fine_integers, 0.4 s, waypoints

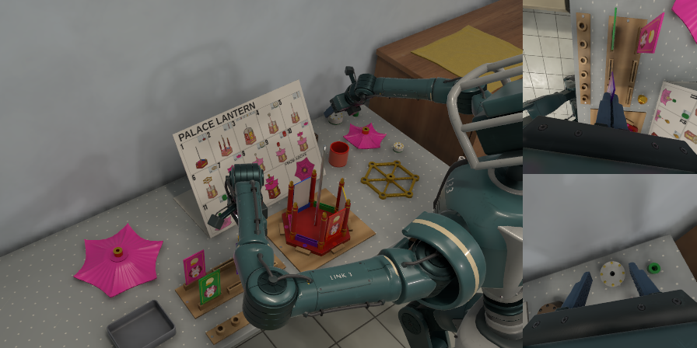R 715 -338 42, 57 -15 -81, -26 -97 -1, 66. L 433 330 151, 0 0 -100, 96 -30 0, 2. Base. Camera -202 918 1175, 52 -52 -68, -69 -72 2
71521,-33795,4162,28957,-3867,9345,6624,43253,33040,15084,25271,18618,-44,175,0,0,0

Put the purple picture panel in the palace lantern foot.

71510,-33798,4122,28962,-3869,9343,6624,40830,22608,16130,29586,10599,25,0,-5,2,0
